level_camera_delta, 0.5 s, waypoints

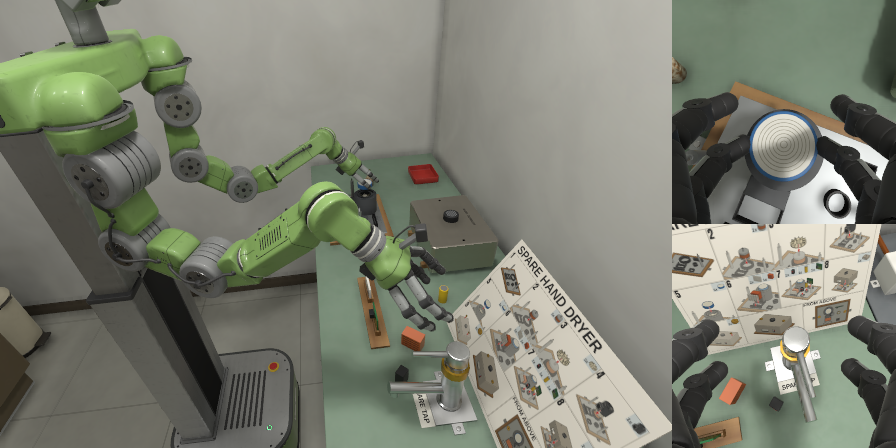R 136 490 451, 70 71 -9, -13 0 -99, 94, tips 19 -55 147, 18 55 147, -18 55 147, -18 -55 147. L 64 658 1210, 58 77 27, 42 0 -91, 67, tips 19 42 147, 18 -42 146, -18 -33 147, -18 33 147. Base. Camera 807, -5 58 82, 100 8 0

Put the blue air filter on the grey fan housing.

R500500500500500500501t500500500i500500500m500500500 L499516497501500499501t500500500i500500500m500516497r500484497 B500500500
